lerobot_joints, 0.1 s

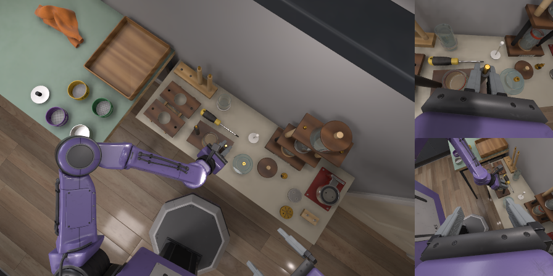R joints 144 84 75 140 113 74 -29, 328 -123 1214, 23 70 -67, 94 -33 -2, 94. L joints 106 32 48 117 9 55 90, 543 67 899, 71 -25 -66, -33 -94 0, 19. Torso joints 765. Base. Camera 428 89 1794, 13 6 -99, 45 -89 0
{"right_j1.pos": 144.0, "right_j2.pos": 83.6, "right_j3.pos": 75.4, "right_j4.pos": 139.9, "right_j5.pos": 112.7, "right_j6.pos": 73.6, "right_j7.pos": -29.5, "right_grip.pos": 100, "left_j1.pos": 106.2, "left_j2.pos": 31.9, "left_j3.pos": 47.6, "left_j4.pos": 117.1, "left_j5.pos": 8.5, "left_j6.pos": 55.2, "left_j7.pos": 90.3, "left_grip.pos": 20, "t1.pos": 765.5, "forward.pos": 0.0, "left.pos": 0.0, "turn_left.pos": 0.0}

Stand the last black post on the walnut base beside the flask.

{"right_j1.pos": 144.0, "right_j2.pos": 83.7, "right_j3.pos": 75.4, "right_j4.pos": 139.9, "right_j5.pos": 112.7, "right_j6.pos": 73.7, "right_j7.pos": -29.6, "right_grip.pos": 100, "left_j1.pos": 105.0, "left_j2.pos": 31.7, "left_j3.pos": 47.5, "left_j4.pos": 116.5, "left_j5.pos": 7.2, "left_j6.pos": 55.1, "left_j7.pos": 90.9, "left_grip.pos": 0, "t1.pos": 765.5, "forward.pos": -0.1, "left.pos": 0.0, "turn_left.pos": 0.0}
